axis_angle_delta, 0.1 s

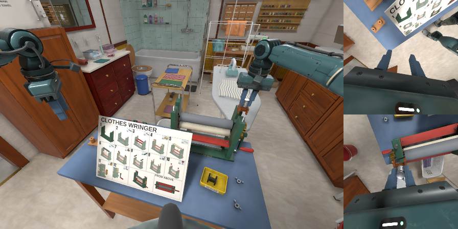R 593 -319 311, 0 1 -100, 27 96 1, 20. L 483 366 351, 0 1 -100, -89 -45 0, 48. Base. Camera 115 -1 625, 79 -1 -62, -1 -100 0

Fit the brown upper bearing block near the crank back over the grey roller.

right position: 0.6 -0.2 -0.3; gripper: 0.0
base: 0.0 0.0 0.0
